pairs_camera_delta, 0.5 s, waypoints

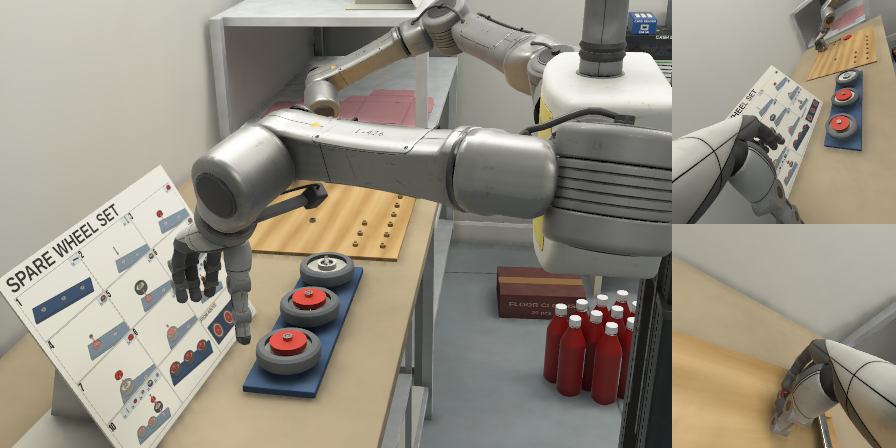R -128 -103 1950, 2 91 42, -85 -20 49, 6, tips 17 35 122, 18 66 123, 7 47 74, -11 44 65. L -132 101 955, 3 91 41, 55 32 -77, 104, tips 9 10 133, 25 -112 135, 6 -113 135, -11 -113 131. Base. Camera 708, -4 -91 -41

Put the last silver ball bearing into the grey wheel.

R: position x=+2 y=-10 z=-18 grip=-6 thumb thumb_x=+0 thumb_y=+3 thumb_z=-1 index index_x=+0 index_y=-3 index_z=-1 middle middle_x=+0 middle_y=+1 middle_z=-2 ring ring_x=+0 ring_y=+1 ring_z=-1 | L: position x=+0 y=+0 z=+0 rotation rx=+0.1 ry=+0.0 rz=+0.0 | base forward=+0 left=+0 turn_left=+0.0
